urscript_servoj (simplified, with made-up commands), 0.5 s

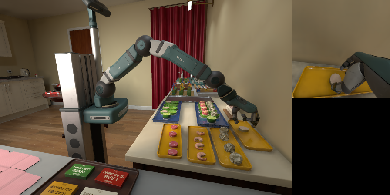R joints 15 45 78 17 28, 760 -152 42, 18 25 -95, 80 -60 -1, 30, tips 15 16 125, 15 78 125, 6 43 74. Torso joints 519. Base. Camera 424 -799 314, -15 96 -23, 99 14 -4
servoj([0.2545, 0.7769, 1.3689, 0.2953, 0.4968])
rq_move(176)
set_thumb([0.015, 0.016, 0.125])
set_index([0.015, 0.078, 0.125])
set_middle([0.006, 0.043, 0.074])
set_torso([0.519])
set_base([0.000, 0.000, 0.0000])

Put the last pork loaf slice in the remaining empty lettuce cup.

servoj([0.2555, 0.7902, 1.3788, 0.2679, 0.4963])
rq_move(175)
set_index([0.015, 0.078, 0.126])
set_middle([0.006, 0.043, 0.073])
